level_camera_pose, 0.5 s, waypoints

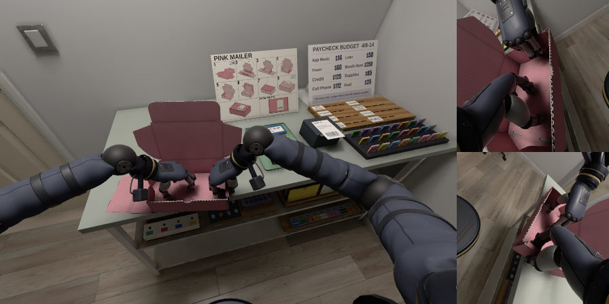R -7 499 329, 13 99 6, -99 13 -6, 4, tips 16 36 125, 22 56 123, 6 55 122, -10 42 51, -22 42 51. L -158 514 341, -1 100 2, -88 0 -48, 52, tips 15 -14 124, 24 -80 125, 7 -81 125, -10 -40 66, -22 -39 59. Base. Head -12 45. Camera 1331, 0 70 72, 100 0 0
R498625332513599506401513494004t500500500i500500500m500500500r500500500l500500500 L460628335499600502412500452052t500500500i500500500m500500500r500500500l500500500 B500500500 E500500

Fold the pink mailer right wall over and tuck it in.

R500632332512599500401512495008t500497500i500503500m500503500l501500500 L459634334494600497412493453036t500501500i500513499m499503500l501500501 E501501
